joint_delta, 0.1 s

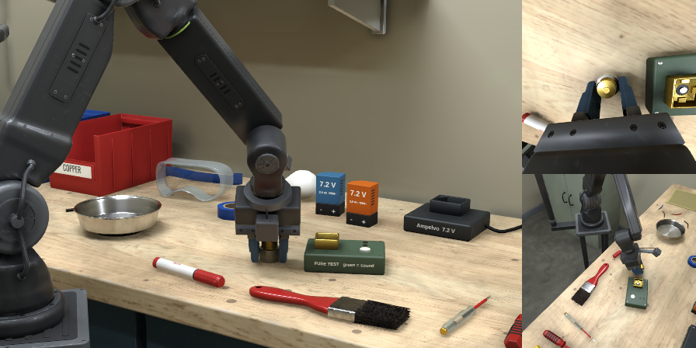R joints -21 23 116 39 32 -86, 372 165 24, 11 40 -91, 96 -26 0, 32. Camera 92 -1075 440, 21 95 -23, 98 -21 0

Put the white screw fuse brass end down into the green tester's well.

R459490490340523678492
